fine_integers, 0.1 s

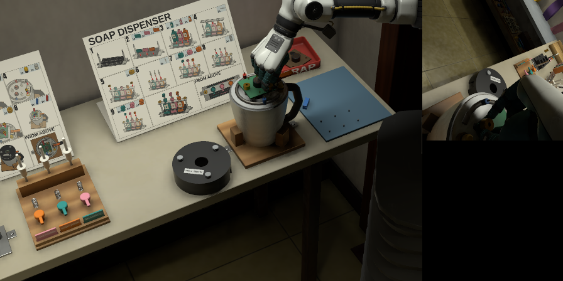R 411 -347 1006, 15 -9 -98, 45 89 -1, 6, tips 14 32 124, 15 63 124, 7 44 64, -10 42 56, -22 41 51. Base. Camera 202 1000 2150, 19 -69 -70, -98 -20 -7
41126,-34737,100576,6815,28942,-815,626,1431,3230,12359,1545,6324,12440,656,4389,6397,-969,4227,5646,-2160,4104,5136,0,0,0

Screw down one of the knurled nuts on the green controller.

41157,-34723,100537,534,29711,-85,688,1531,3130,12459,1546,6524,12540,656,4389,7396,-969,4027,6646,-2060,3904,5936,4,-2,-1
